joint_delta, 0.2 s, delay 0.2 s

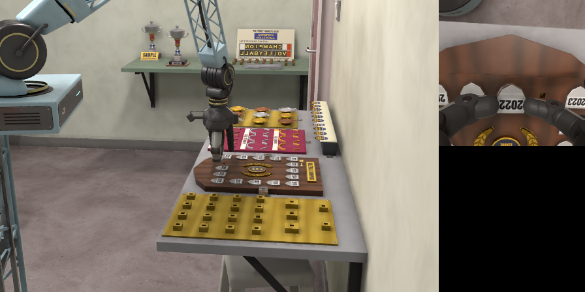R joints -22 51 13 110 -25 20 -27, 580 333 53, 1 3 -100, 19 98 3, 29, tips 0 -28 158, 30 102 172, 0 24 161, -30 102 172. Torso joints 588. Base. Camera 469 -1407 651, 6 95 -30, 100 -7 0

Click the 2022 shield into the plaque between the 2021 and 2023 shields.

R475539507428508530508485t500503499i500501500m500495498r500500500 B500500500
